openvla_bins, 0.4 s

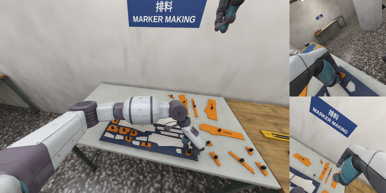R 263 -243 337, 0 78 63, 20 -62 76, 13, tips 21 34 153, 23 82 155, 8 54 93. L 246 291 533, 6 81 58, -79 -32 53, 1, tips 21 -41 153, 24 -71 156, 9 -54 81. Base. Camera 603, 0 -78 -63

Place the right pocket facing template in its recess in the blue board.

128 128 128 128 128 128 28 128 128 128 128 128 128 128 128 128 128 128 128 128 128 128 17 127 139 130 126 117 130 128 128 129 128 128 128
